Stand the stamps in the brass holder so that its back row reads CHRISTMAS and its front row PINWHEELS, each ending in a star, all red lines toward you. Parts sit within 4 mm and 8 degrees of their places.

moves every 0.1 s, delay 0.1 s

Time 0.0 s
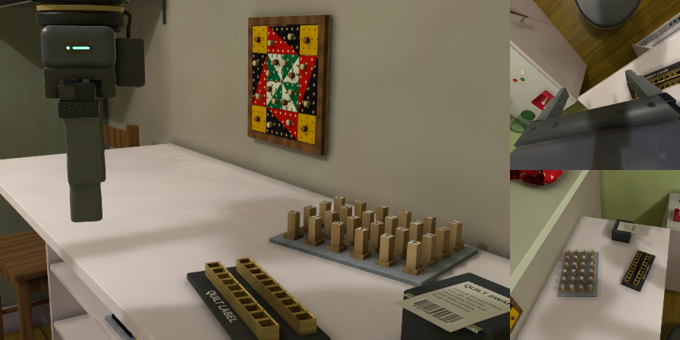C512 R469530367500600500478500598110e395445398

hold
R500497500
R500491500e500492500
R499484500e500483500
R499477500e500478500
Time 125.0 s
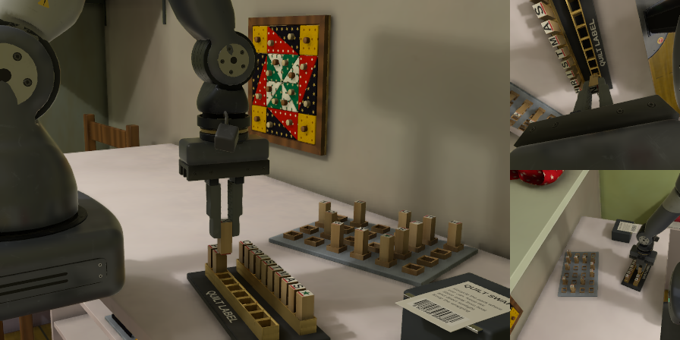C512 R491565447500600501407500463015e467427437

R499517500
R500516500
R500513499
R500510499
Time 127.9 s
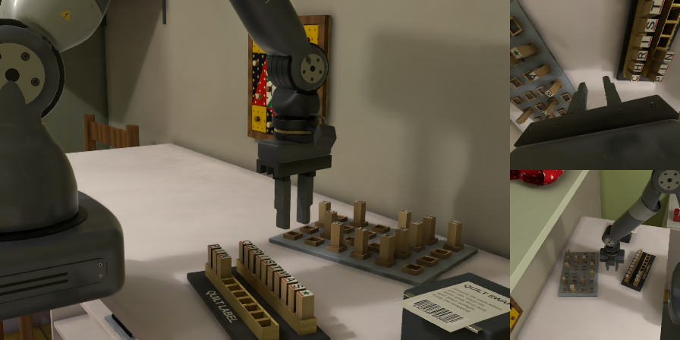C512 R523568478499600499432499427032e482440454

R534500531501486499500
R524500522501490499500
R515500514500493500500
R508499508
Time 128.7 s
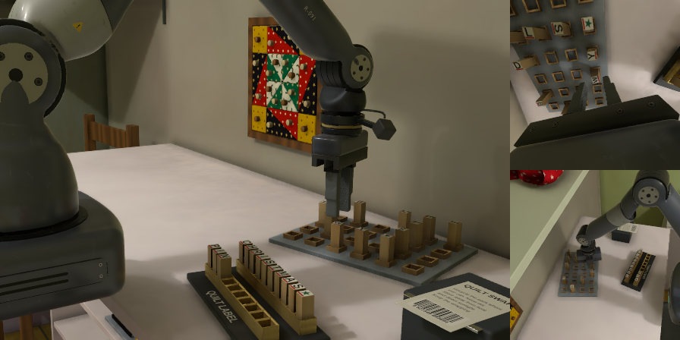C512 R536568489500600500446500416032e488447459

R499503499500501500500
R499509499500502500500
R499515498500502500500
R499518498
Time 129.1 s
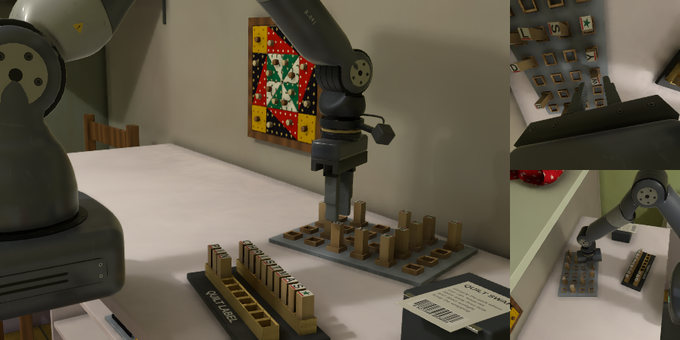C512 R535573489500600500444500417032e489449460

R500516499
R500511499
R500506499500500500468
hold
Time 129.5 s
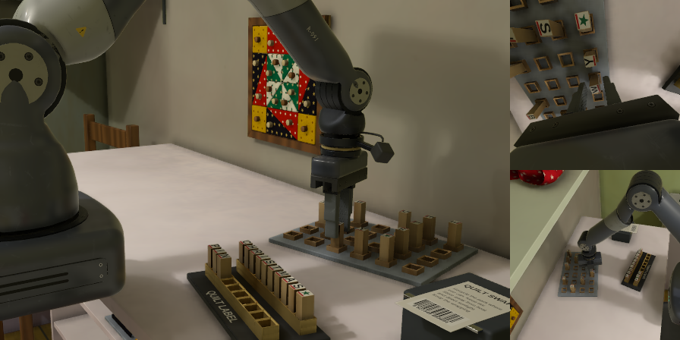C512 R536578489500600500444500417030e491453461

R499500500
hold
hold
hold
R499499499500504500500
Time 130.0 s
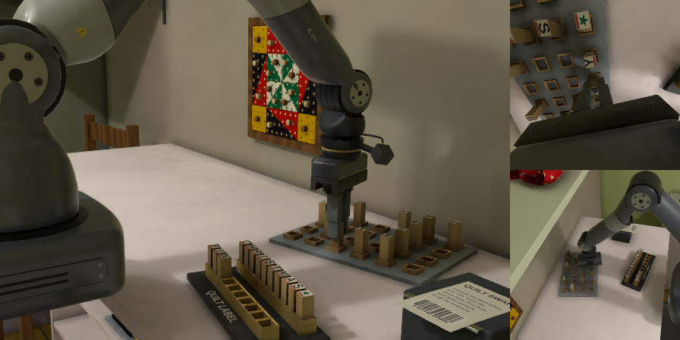C512 R536578489500600500444500417015e491453461

R499499499501512500500
R499495499501513500500
R500490499
R500483499
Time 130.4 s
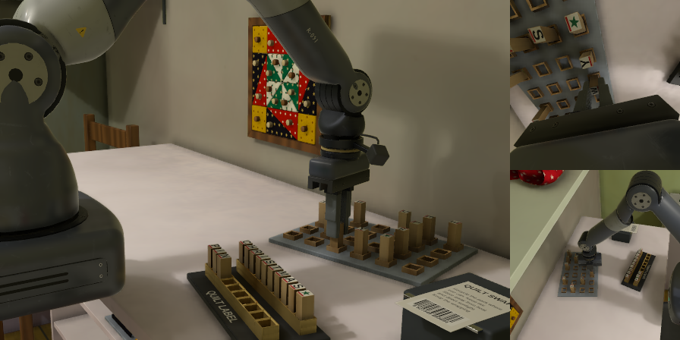C512 R536577489500600501433500426015e491452461

R500474499
R497470497500501500500
R494472494500502500500
R488479486499504500500
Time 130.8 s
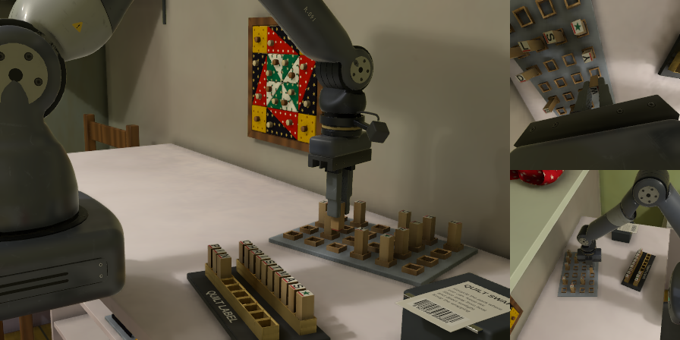C512 R535566488500600501432500426015e485445457

R481487478500506500500
R472494469500509500500
R464498460500511500500
R458501454500512500500
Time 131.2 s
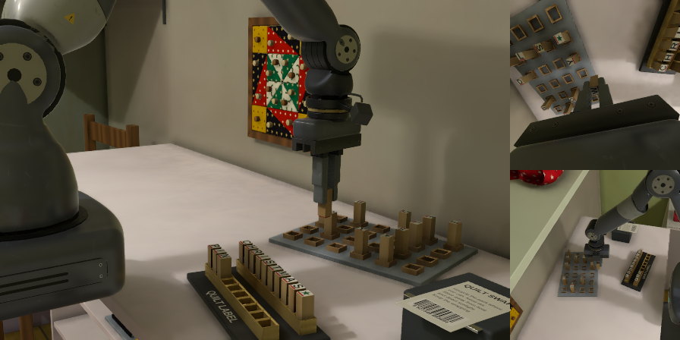C512 R523561476500600500423500436015e478436450

R455502450500513500500
R456503451500513501500
R458503452500512501500
R462504457499511501500
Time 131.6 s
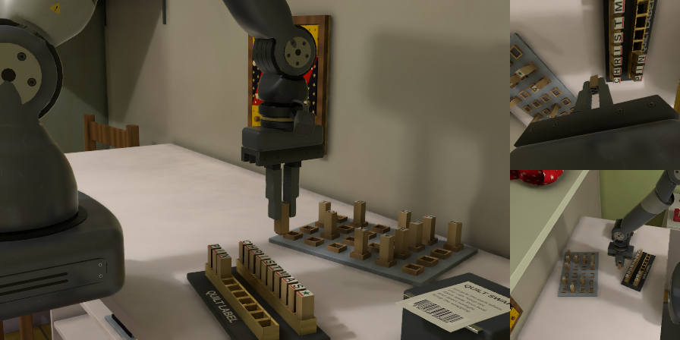C512 R505563455500600501413500451015e471429440

R468503465499510500500
R477502475499508500500
R485502483500505500500
R492501491
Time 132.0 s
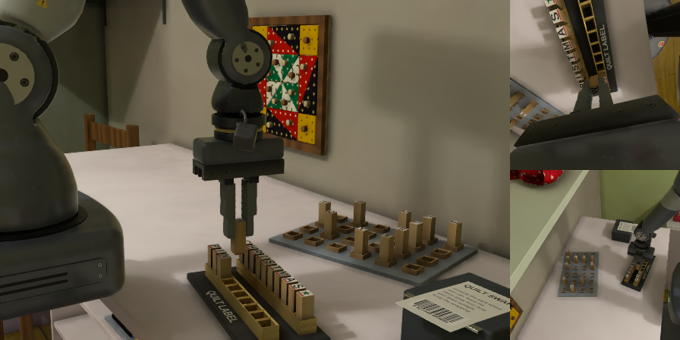C512 R494564443500600501407500462015e467426434

hold
hold
hold
R500507499
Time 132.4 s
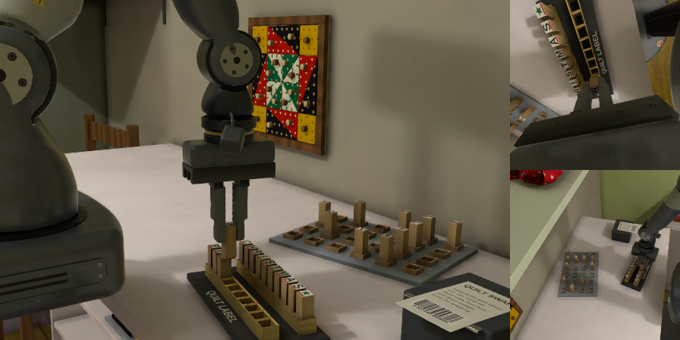C512 R493564442500600501407500462015e467426434

R500514498
R499517498
R499517499
R500513500
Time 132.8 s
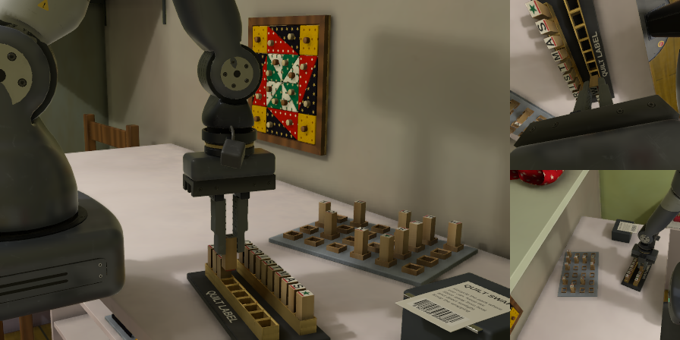C512 R493570442500600501407500462015e475430436

R500509500
R500508500
R500509500
R499509499
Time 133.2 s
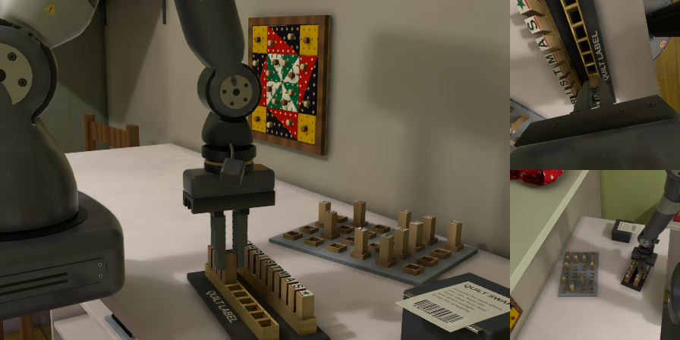C512 R493575442500600501407500462015e480433438

R499507499
R499504499
hold
hold
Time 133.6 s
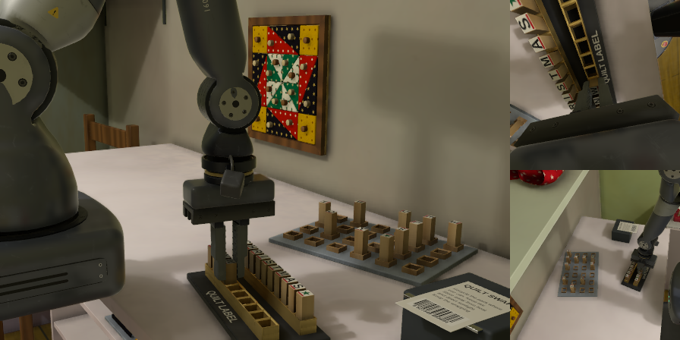C512 R493577442500600501407500462015e482435438

R499500500500500500517
hold
hold
R500500499
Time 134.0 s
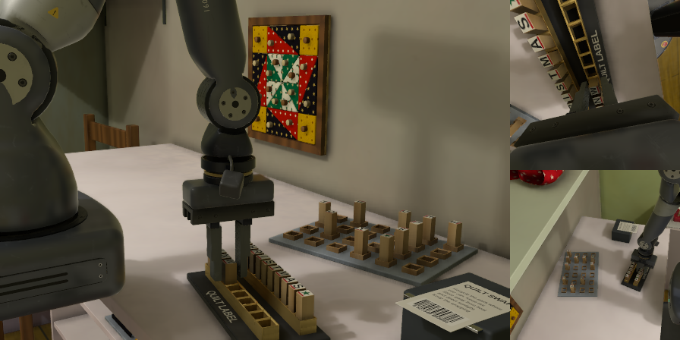C512 R493577442500600501407500462032e482435439

hold
hold
R500496500
R500490500
R501484502500501500500
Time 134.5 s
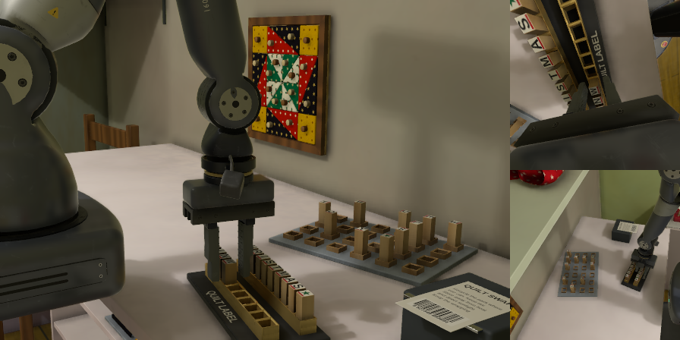C512 R493576442500600501407500462032e480433438

R502479505500503500500
R507481513500506500500
R512489523500510500500
R517496534500515500500
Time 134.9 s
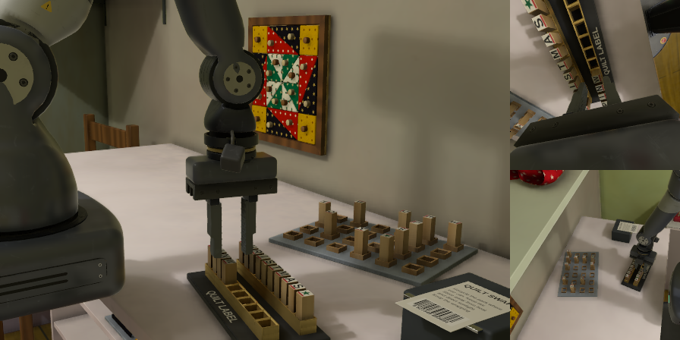C512 R495568446500600501405500469032e472429439

R522499544500519501500
R527500552500521500500
R529500556500522500500
R530500558500523500500
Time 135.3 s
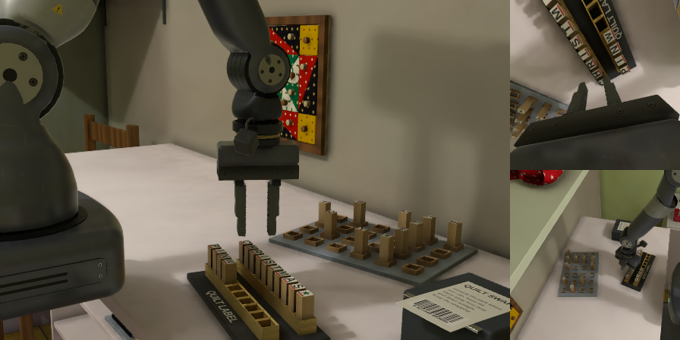C512 R506568466500600500400500496032e475434450

R530500558501523500500
R529500558501522500500
R529500557501522500500
R529500556501523500500
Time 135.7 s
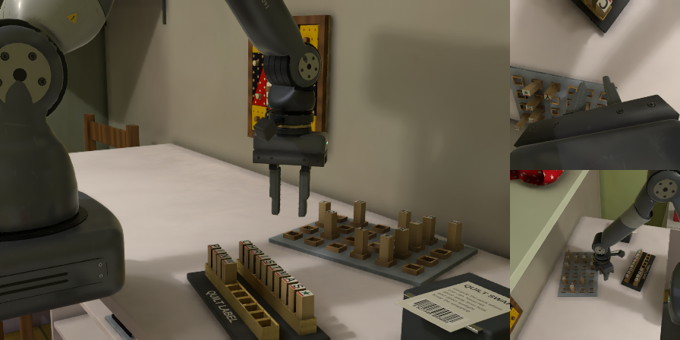C512 R518568492500600500404500530032e480443462

R529500555500523499500
R525500548500520499500
R521500540501517500500
R515499528501513500500
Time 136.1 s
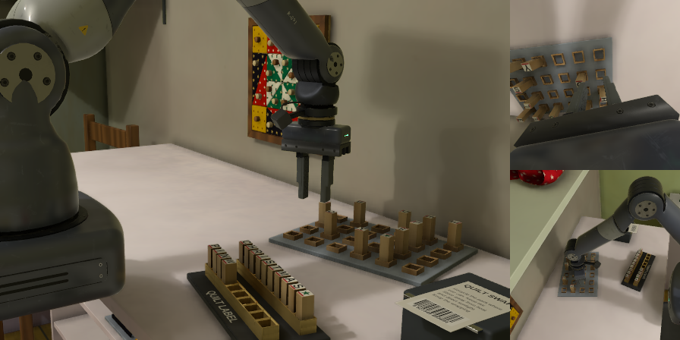C512 R530568514500600499419500558032e484455473

R509499518501509499500
R505499510501505499500
hold
hold
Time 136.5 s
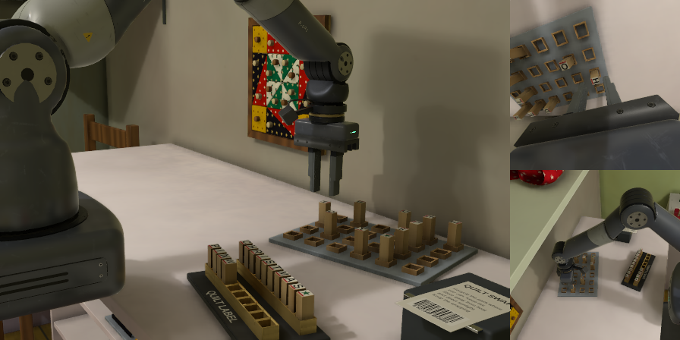C512 R534568522500600500426500567032e485458475

hold
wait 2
R500499498
hold
hold
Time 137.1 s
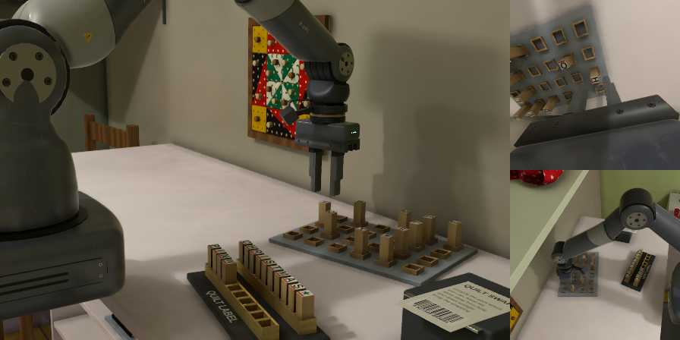C512 R534568521500600500426500567032e485458475

hold
R499505499
R500513499500499500500
R500518499
R500517499
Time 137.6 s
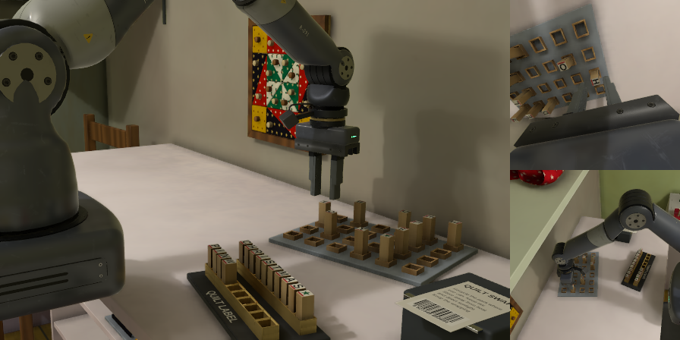C512 R534572521500600500425500567032e487461477

R499513499
R499509499500500500468
hold
R500500499
